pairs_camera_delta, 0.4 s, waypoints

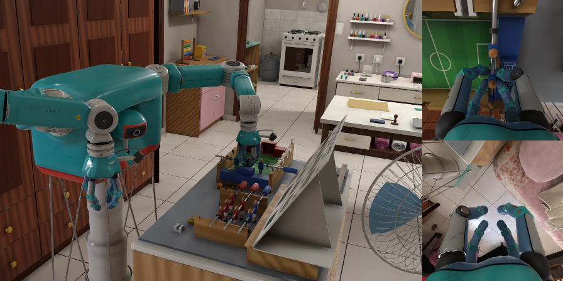R -258 147 1039, -4 94 33, -38 29 -88, 27, tips 0 -20 123, 21 0 123, 0 20 123, -21 0 123. L 133 80 1557, 2 95 32, 41 29 -87, 14, tips 0 13 123, 16 0 123, 0 -15 122, -12 0 123. Base. Camera 675, 4 -94 -33

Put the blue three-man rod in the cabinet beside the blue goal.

R: position x=+0 y=+0 z=-1 rotation rx=+0.0 ry=+0.2 rz=+0.1 grip=+1 thumb thumb_x=+0 thumb_y=+0 thumb_z=+0 index index_x=+0 index_y=+0 index_z=+0 middle middle_x=+0 middle_y=+1 middle_z=+0 ring ring_x=+0 ring_y=+0 ring_z=+0 | L: position x=+0 y=-9 z=-2 rotation rx=+0.2 ry=-0.1 rz=-0.4 grip=-14 thumb thumb_x=+1 thumb_y=-10 thumb_z=-4 index index_x=-16 index_y=+0 index_z=-8 middle middle_x=+5 middle_y=+12 middle_z=-7 ring ring_x=+8 ring_y=+0 ring_z=-4 | base forward=+0 left=+0 turn_left=+0.0
